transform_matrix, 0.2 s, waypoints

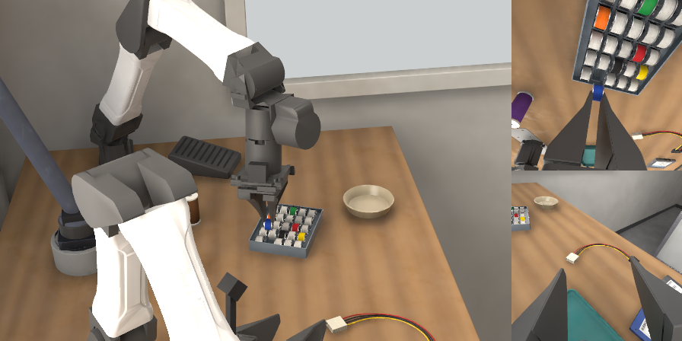R 289 -380 127, 77 59 -23, 63 -69 35, 75. L 312 -39 64, -9 -24 -97, 93 -37 1, 11. Camera 144 -1192 859, 11 85 -52, 99 -16 -5
right matrix: -0.047 0.632 0.773 0.289 0.417 -0.691 0.590 -0.380 0.908 0.350 -0.232 0.127; gripper: 0.075
left matrix: 0.357 0.930 -0.091 0.312 0.897 -0.368 -0.244 -0.039 -0.260 0.005 -0.965 0.064; gripper: 0.011

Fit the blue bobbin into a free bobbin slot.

right matrix: -0.046 0.632 0.774 0.289 0.417 -0.691 0.590 -0.380 0.908 0.350 -0.232 0.127
left matrix: 0.423 0.899 -0.111 0.313 0.869 -0.437 -0.232 -0.042 -0.257 0.001 -0.966 0.060; gripper: 0.008
